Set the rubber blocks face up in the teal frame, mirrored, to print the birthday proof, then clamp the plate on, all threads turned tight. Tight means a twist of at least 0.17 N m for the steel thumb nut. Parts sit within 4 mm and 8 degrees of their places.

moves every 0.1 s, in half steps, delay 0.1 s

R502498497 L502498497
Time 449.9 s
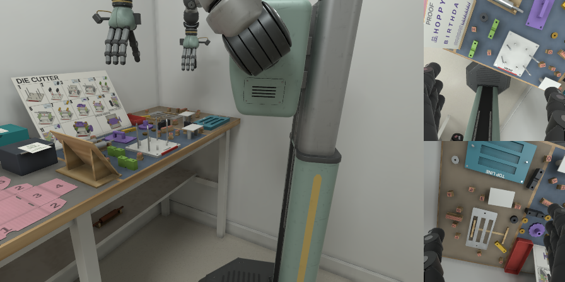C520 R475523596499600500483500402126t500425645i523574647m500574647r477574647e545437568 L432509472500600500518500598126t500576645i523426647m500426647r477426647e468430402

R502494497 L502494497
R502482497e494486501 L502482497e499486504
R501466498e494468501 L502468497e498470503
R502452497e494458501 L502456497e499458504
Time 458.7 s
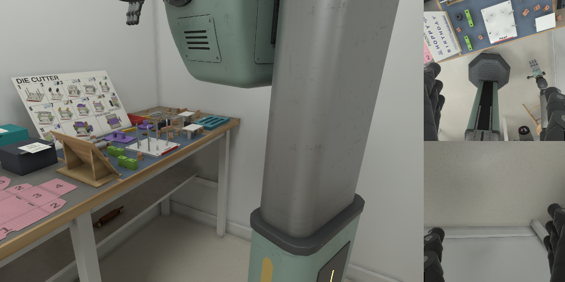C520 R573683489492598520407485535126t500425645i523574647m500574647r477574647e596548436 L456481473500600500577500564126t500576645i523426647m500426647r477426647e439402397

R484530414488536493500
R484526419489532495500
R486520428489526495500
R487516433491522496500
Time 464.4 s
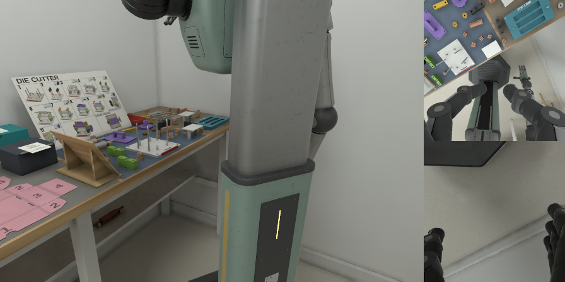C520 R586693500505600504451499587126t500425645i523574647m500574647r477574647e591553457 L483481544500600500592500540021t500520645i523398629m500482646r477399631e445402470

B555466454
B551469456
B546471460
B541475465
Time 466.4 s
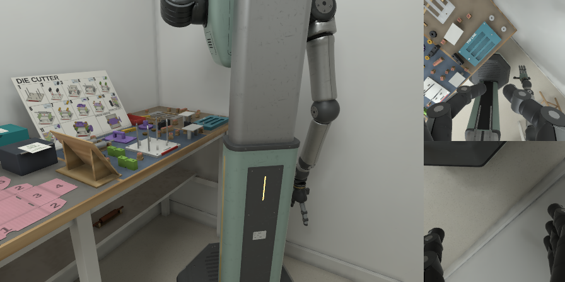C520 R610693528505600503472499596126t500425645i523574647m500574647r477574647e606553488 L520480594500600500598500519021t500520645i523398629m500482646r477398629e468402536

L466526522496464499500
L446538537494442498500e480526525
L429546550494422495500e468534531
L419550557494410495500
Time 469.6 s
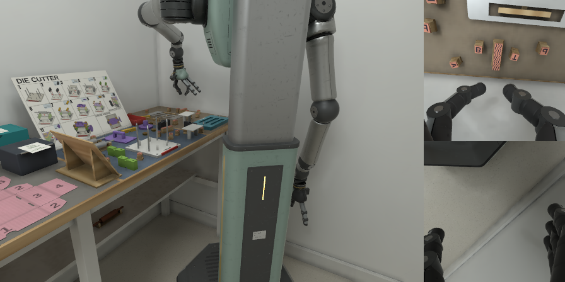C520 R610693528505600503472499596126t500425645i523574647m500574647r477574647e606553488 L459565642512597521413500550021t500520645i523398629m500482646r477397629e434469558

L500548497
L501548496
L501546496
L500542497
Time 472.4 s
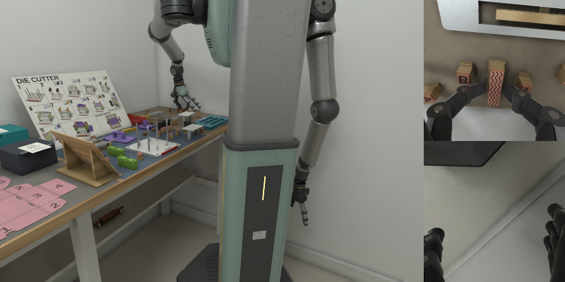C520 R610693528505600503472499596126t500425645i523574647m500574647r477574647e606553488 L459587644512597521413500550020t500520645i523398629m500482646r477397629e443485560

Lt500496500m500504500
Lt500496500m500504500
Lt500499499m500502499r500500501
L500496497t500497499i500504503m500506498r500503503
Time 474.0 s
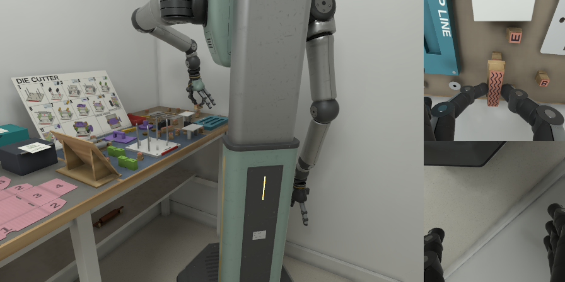C520 R610693528505600503472499596126t500425645i523574647m500574647r477574647e606553488 L486576616512597521413500549013t500516645i523411639m500486646r477412640e428475554

Re500500500 L593498402500500500500e521508513
L592498404501500498500e528510516
L582500411
L566498429
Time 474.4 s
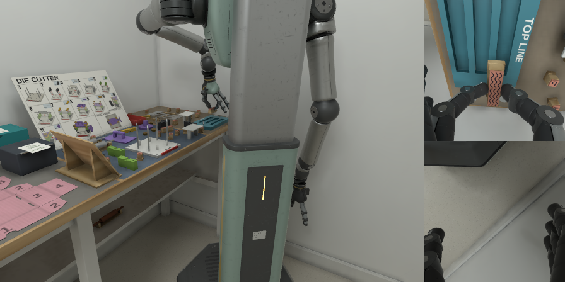C520 R610693528505600503472499596126t500425645i523574647m500574647r477574647e606553488 L506576595512597522413500549013t500516645i523413641m500486646r477413641e432476556

L543502455
L522504476
L507504490
L501504496
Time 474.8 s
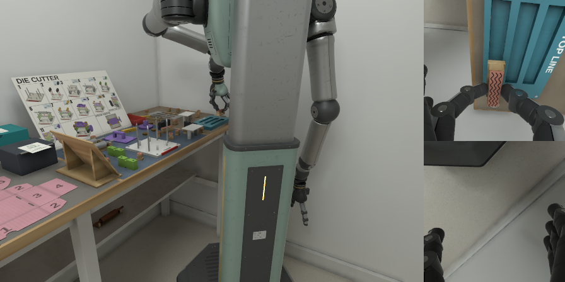C520 R610693528505600503472499596126t500425645i523574647m500574647r477574647e606553488 L514577587512597521413500549013t500516645i523413641m500486646r477413641e438478559

hold
hold
hold
L497508498499500502500
L495518496497500500500
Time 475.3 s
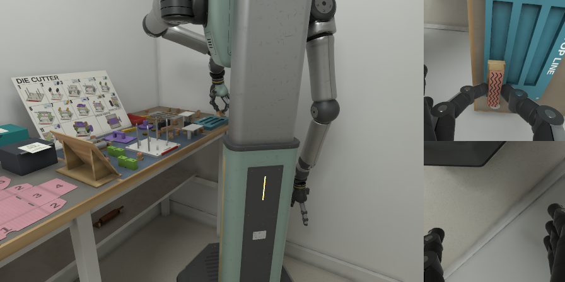C520 R610693528505600503472499596126t500425645i523574647m500574647r477574647e606553488 L514577586512597521413500549013t500516645i523413641m500486646r477413641e438479559

L497520498
L497516500500500500500
L500514500
L503512500
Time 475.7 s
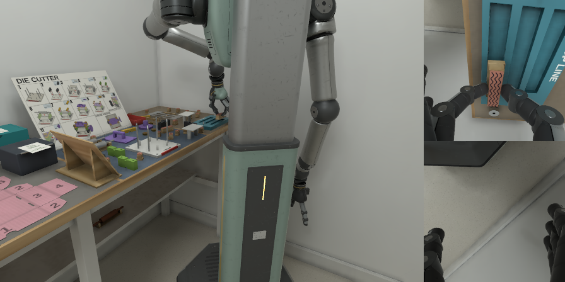C520 R610693528505600503472499596126t500425645i523574647m500574647r477574647e606553488 L513582587511597520413500549013t500516645i523413641m500486646r477413641e439481559

L502508501
L500506500
L498506499
L498506496
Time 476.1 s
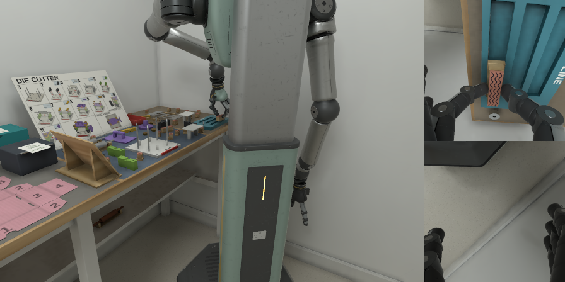C520 R610693528505600503472499596126t500425645i523574647m500574647r477574647e606553488 L514584587511597520413500549013t500516645i523413641m500486646r477413641e439483559

L500504497
L500504500
L502504501
L500504500
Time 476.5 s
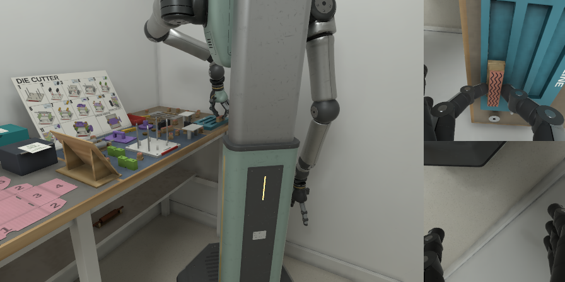C520 R610693528505600503472499596126t500425645i523574647m500574647r477574647e606553488 L514585587511597520413500549013t500516645i523413641m500486646r477413641e440484559

L500502500
hold
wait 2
Lt500498499m500503499
Lt500499500m500501500
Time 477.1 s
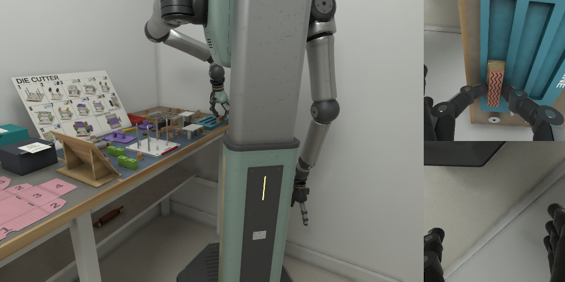C520 R610693528505600503472499596126t500425645i523574647m500574647r477574647e606553488 L514586587511597520413500549013t500516645i523413641m500486646r477413641e440484559

L498498499t500501500m500499500
Lt500501500
Lt500502500m500499500
Lm500499500
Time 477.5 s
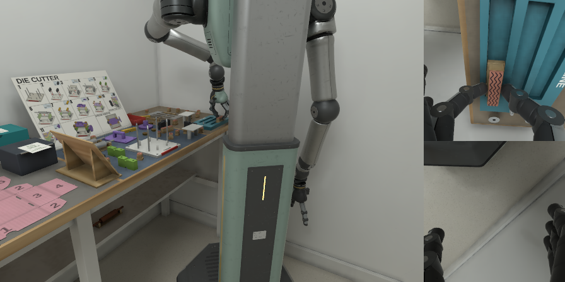C520 R610693528505600503472499596126t500425645i523574647m500574647r477574647e606553488 L514586588511597520413500549016t500518645i523413641m500484647r477413641e440484559

Lt500502500m500498500
Lt500502500
Li500496498r500496498
Li500491494r500491494
L500494497i500490492r500488492
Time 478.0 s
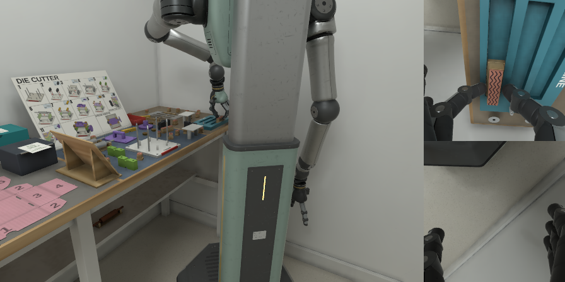C520 R610693528505600503472499596126t500425645i523574647m500574647r477574647e606553488 L514586588511597520413500549020t500520645i523412641m500482647r477412640e440484559

L500484497i500494495m500499500r500490492
L497470498500502500500t500502500i500494496m500497500r500492494e496478502
L495456496500504500500i500495496r500495496e493466502
L486460492497518500500m500498500
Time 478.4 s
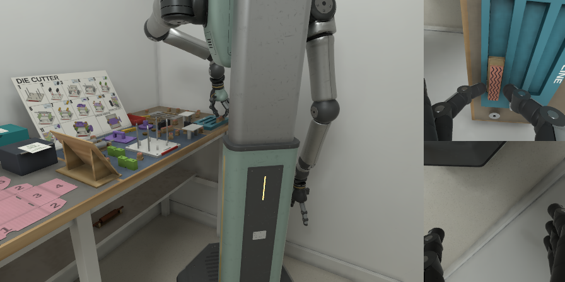C520 R610693528505600503472499596126t500425645i523574647m500574647r477574647e606553488 L514583587512597520413500550021t500520645i523406637m500481647r477401632e439482559

L473476483496538499500i500494494
L457490474493560500500
L445498467493578500500i500496496
L440500464492588501500e458470477
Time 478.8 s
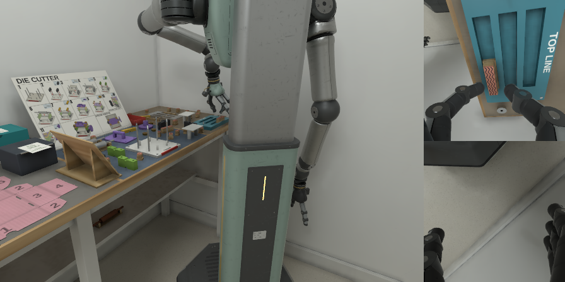C520 R610693528505600503472499596126t500425645i523574647m500574647r477574647e606553488 L508577584516598513430502571024t500522645i523400631m500480647r477398629e432476556

L438500462490594503500e473466486
L440498464492596504500e486464492
L440498464492596507500
L440498464494594508500
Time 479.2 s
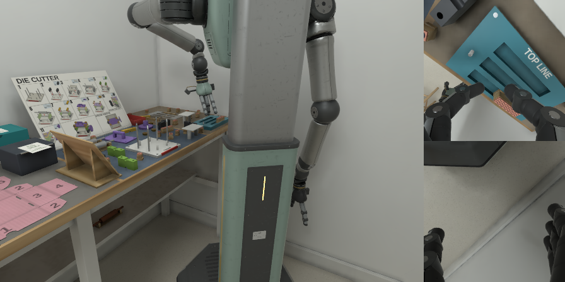C520 R610693528505600503472499596126t500425645i523574647m500574647r477574647e606553488 L497577577518598497482506598025t500522645i523398629m500480647r477398629e425469552

L441500462494596508500
L442498460496596509500
L442498460497594510500e520464510
L441498459500594510500e504480501
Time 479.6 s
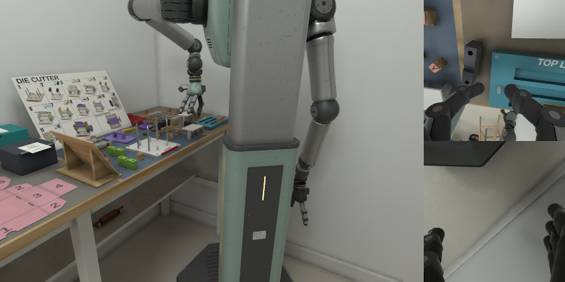C520 R610693528505600503472499596126t500425645i523574647m500574647r477574647e606553488 L482577568503599484557512581025t500522645i523398629m500480647r477398629e426463553

L441498459503596510500e478514486
L439500458503596510500e475514484
L441500459504594508500
L441498459507596508500e467492474
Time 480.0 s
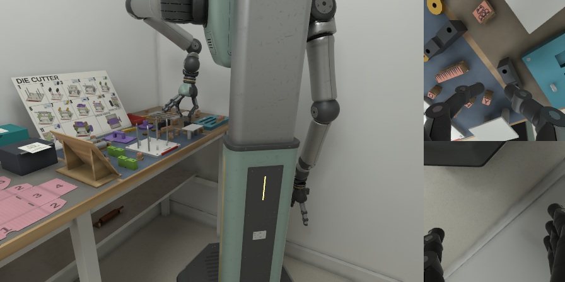C520 R610693528505600503472499596126t500425645i523574647m500574647r477574647e606553488 L468577560485598489595517525025t500522645i523398629m500480647r477398629e423462551

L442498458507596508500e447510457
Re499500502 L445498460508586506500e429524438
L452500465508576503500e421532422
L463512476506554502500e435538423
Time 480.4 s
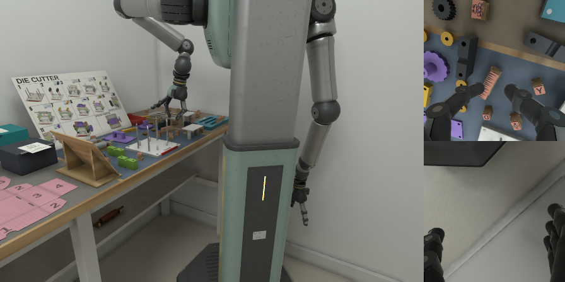C520 R610693528505600503472499596126t500425645i523574647m500574647r477574647e607553487 L455577552479598508589522459025t500522645i523398629m500480647r477398629e412463541

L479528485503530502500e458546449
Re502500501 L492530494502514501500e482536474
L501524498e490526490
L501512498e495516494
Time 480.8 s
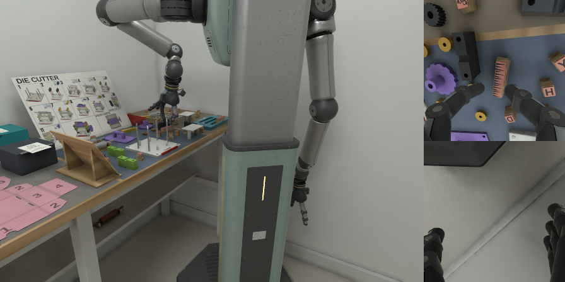C520 R610692528506600503472499596126t500425645i523574647m500574647r477574647e606552489 L450582549482597516574524437025t500522645i523398629m500480647r477398629e402471530

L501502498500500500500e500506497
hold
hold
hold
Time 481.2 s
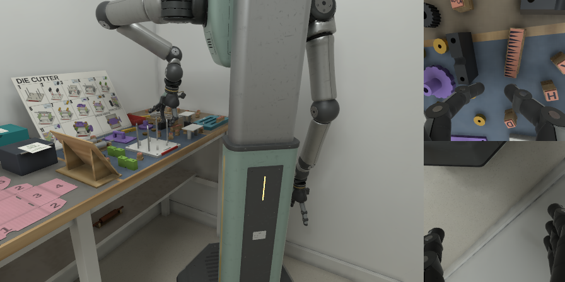C520 R610693528505600503472499596126t500425645i523574647m500574647r477574647e606553488 L450584549482597516574524437025t500522645i523398629m500480647r477398629e402473529

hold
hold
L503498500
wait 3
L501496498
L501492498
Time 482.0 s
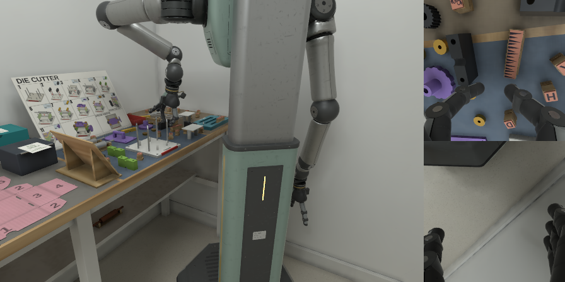C520 R610693528505600503472499596126t500425645i523574647m500574647r477574647e606553489 L450583549482597516574524437025t500522645i523398629m500480647r477398629e402473529

L503486500
L506484502502500501500
L519486509503500502500
L534492515504500505500
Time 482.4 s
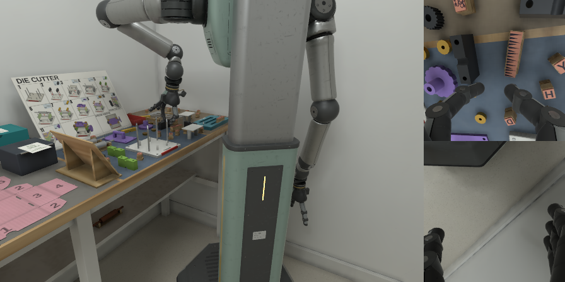C520 R610693528505600503472499596126t500425645i523574647m500574647r477574647e606553489 L451582549482597516574524437025t500522645i523398629m500480647r477398629e402472530

L542498521505500506500
L542504521505500506500
L529510514504500505500
L514516505
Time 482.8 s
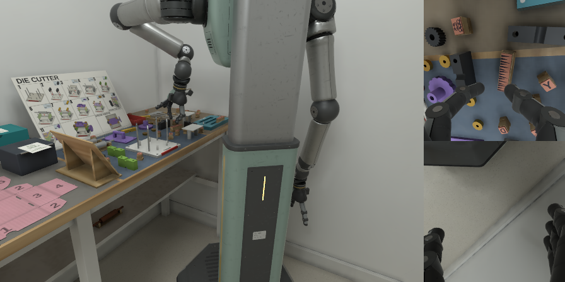C520 R610693528505600503472499596126t500425645i523574647m500574647r477574647e606553489 L457581553478596519573529438025t500522645i523398629m500480647r477398629e413473542

L504514498
L500510497
hold
hold
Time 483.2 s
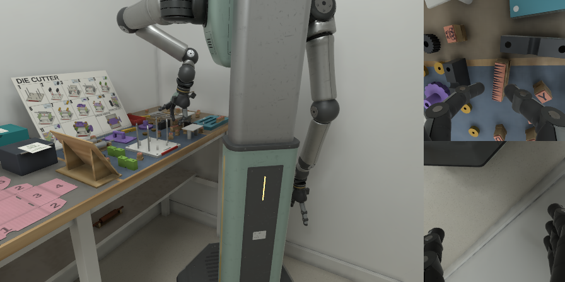C520 R610693528505600503472499596126t500425645i523574647m500574647r477574647e606553488 L460584554477595520572531438025t500522645i523398629m500480647r477398629e416476545

hold
L500506497
L500512497
L500516497
L500518497
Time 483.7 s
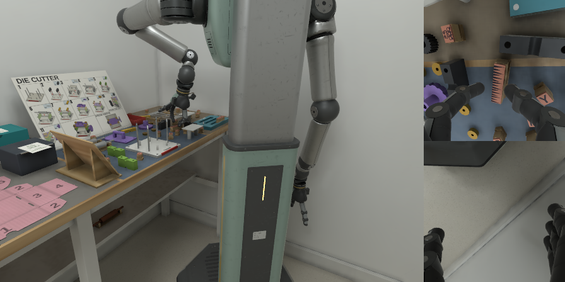C520 R610693528505600503472499596126t500425645i523574647m500574647r477574647e606553488 L460585554477595520572531438025t500522645i523398629m500480647r477398629e416477545

L501516498
L501512498t500497500m500502500
L501506498t500494500m500505500
L501502498
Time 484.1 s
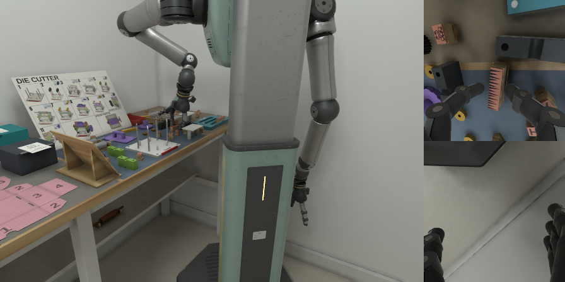C520 R610693528505600503472499596126t500425645i523574647m500574647r477574647e606553488 L460589554477595520572531438024t500522645i523398629m500480647r477398629e416480545

L501500498t500494500m500505500
Lt500494500m500505500
Lt500498499m500503499
L500498497t500495498i500501502m500508497r500502502
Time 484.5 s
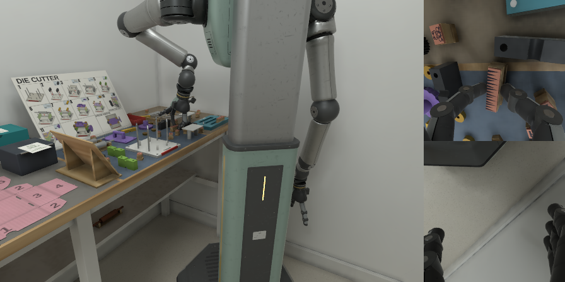C520 R610693528505600503472499596126t500425645i523574647m500574647r477574647e606553488 L460589554477595520572531438014t500516646i523398629m500484647r477398629e416480545

L498490499i500503503r500505504
L498476499t500494498i500506505m500509497r500506505
L501456498500498500500i500506505r500506505
L504442501500492500500i500506505r500506504e506454512
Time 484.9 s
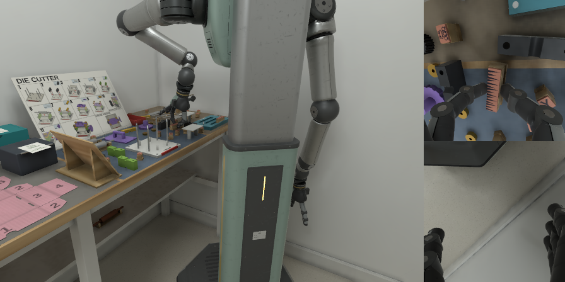C520 R610693528505600503472499596126t500425645i523574647m500574647r477574647e606553488 L460586554477595520572531438013t500516645i523401632m500485647r477402634e416478544

L512452504500476500500i500506505e536446531
L524472508500456500500i500507505e566446555
L534490515499434502500i500505503r500505503e585456560
L540496519499416502500i500502501r500505503e586466552
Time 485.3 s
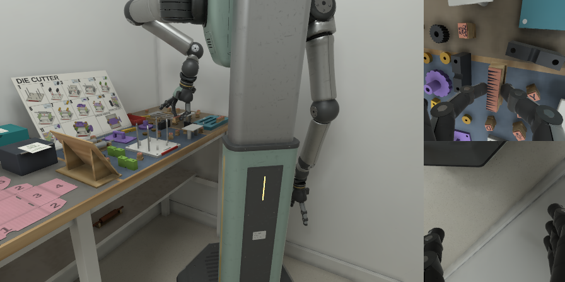C520 R610693528505600503472499596126t500425645i523574647m500574647r477574647e606553489 L463578555473595514585531457013t500516645i523408638m500485647r477408637e423468551

L545498520500408500500i500502501r500505503e566490535
L544500517500406500500i500503502e553488526
L541500518500404500500e541498518
L542498521500406500500e519512509
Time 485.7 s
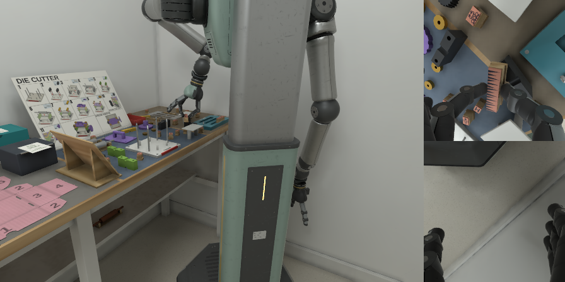C520 R610693528505600503472499596126t500425645i523574647m500574647r477574647e607553488 L473578560470595493593531520013t500516645i523411640m500485647r477413640e438463559

L543498519500404500500e517502507
L541500518500406500500e509504504
L540500519500406500500e491518499
L541500518500404500500
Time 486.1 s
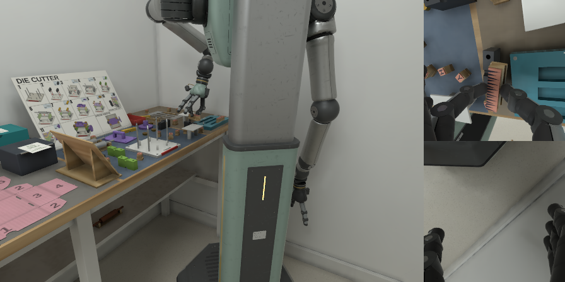C520 R610693528505600503472499596126t500425645i523574647m500574647r477574647e606553488 L481577563479595477563531571013t500516645i523413641m500485647r477413640e442464561

L540498517500406500500
L540500517502406501500
L540500517503404500500
L540498517501404498500
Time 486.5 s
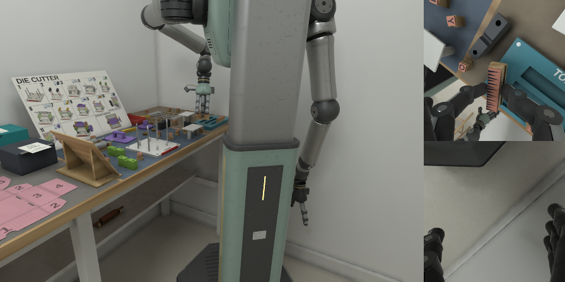C520 R610693528505600503472499596126t500425645i523574647m500574647r477574647e606553488 L491578568499595469501531595013t500516645i523413641m500485647r477413640e437471559

L541498515500406500500
L541498515500410500500e468532476
L535500513500418500500e474524481
L529504511500432500500
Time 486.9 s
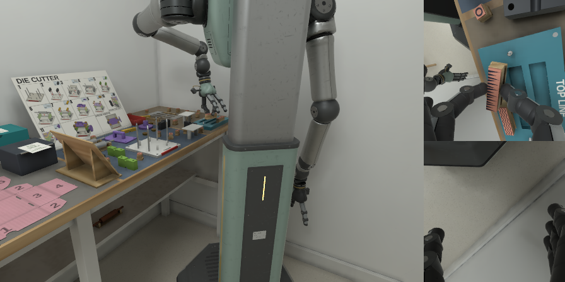C520 R610693528505600503472499596126t500425645i523574647m500574647r477574647e606553488 L501578572520595476440531573013t500516645i523413641m500485647r477413640e429479554

L521514505501456498500
L510524500501478498500
L503522500500492500500
L500514500
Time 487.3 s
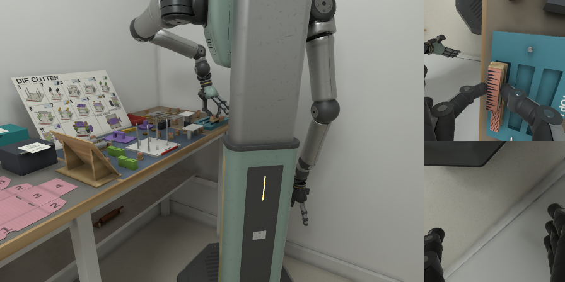C520 R610693528505600503472499596126t500425645i523574647m500574647r477574647e607553488 L505581573527595484418531547013t500516645i523413641m500485647r477413640e426484552

L500506497
hold
L500500497
hold
hold
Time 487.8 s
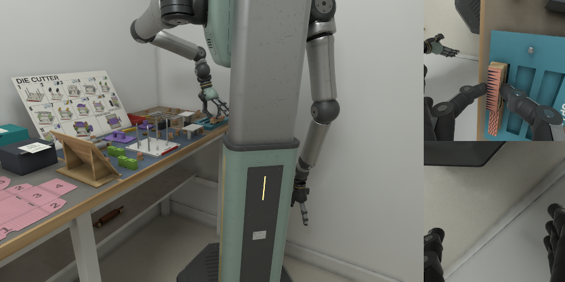C520 R610693528505600503472499596126t500425645i523574647m500574647r477574647e607553488 L505583574527595484417531547013t500516645i523413641m500485647r477413640e427485552

L500500500
L499504504503502500500
L500506503
L500506500500500500500
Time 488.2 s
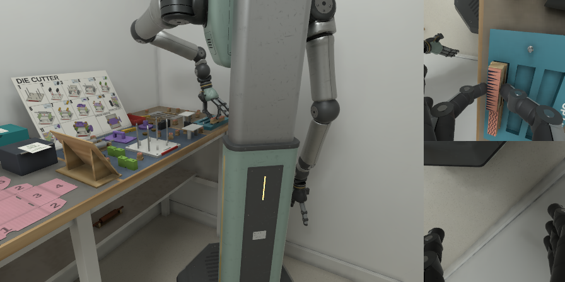C520 R610693528505600503472499596126t500425645i523574647m500574647r477574647e607553488 L505584574527595485418531547013t500516645i523413641m500485647r477413640e427486552

L500506497
L500504497
L500504500
L500504500
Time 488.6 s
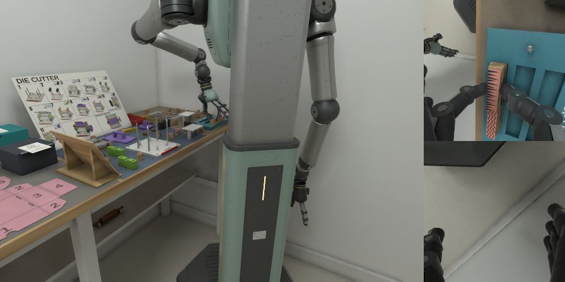C520 R610693528505600503472499596126t500425645i523574647m500574647r477574647e607553488 L506585574527595485418531547013t500516645i523413641m500485647r477413640e427487552

hold
hold
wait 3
L498500496
hold
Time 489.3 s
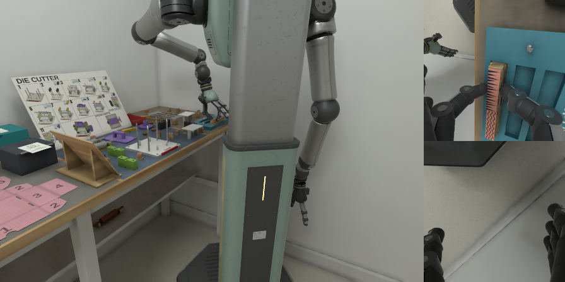C520 R610693528505600503472499596126t500425645i523574647m500574647r477574647e607553488 L506586575527595485418531547013t500516645i523413641m500485647r477413640e428487552

hold
hold
L498500499t500497499m500504499
Lt500501500m500501500
Lm500499500
